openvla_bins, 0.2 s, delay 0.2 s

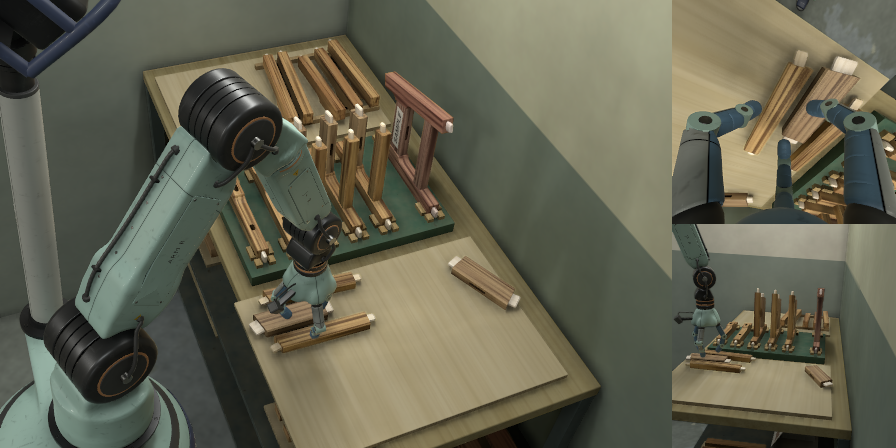R -52 171 1547, -5 67 74, -34 -71 62, 58, tips 0 -37 147, 33 18 147, -32 19 147. Base. Camera 1315, 7 -69 -72

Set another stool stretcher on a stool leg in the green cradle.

128 128 128 128 128 128 104 128 128 128 128 128 128 128 128 128 128 128 128
